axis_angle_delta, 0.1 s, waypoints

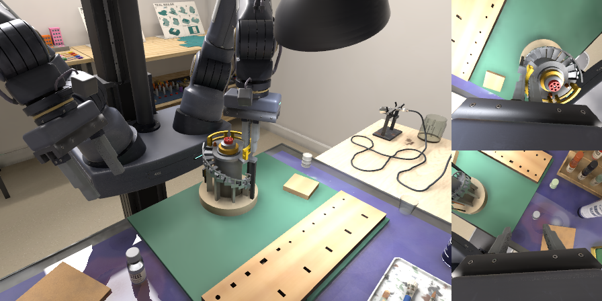R 363 -260 199, 35 25 -91, 57 -82 0, 61. L 398 47 166, 0 0 -100, -86 -51 0, 6. Base. Camera 795 -361 488, -66 56 -51, 65 76 0

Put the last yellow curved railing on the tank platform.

right position: 0.0 -0.1 0.0; rotation: -0.74 -0.39 -0.55 0.5
left position: 0.0 0.0 -0.2; rotation: -0.30 -0.37 0.88 0.1; gripper: 0.3
base: 0.0 0.0 0.0
